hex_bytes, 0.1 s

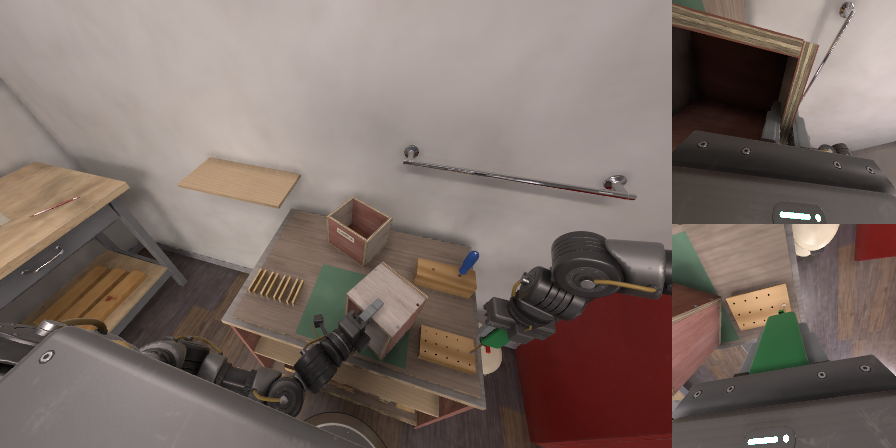R 381 609 214, 0 100 1, 96 1 -29, 42. L 107 609 285, 73 0 68, 0 -100 0, 11. Base. Camera 805, 0 73 69, 100 0 0

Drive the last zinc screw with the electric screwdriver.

7FD7E3706800800800B63800800800800800800FFF800800800
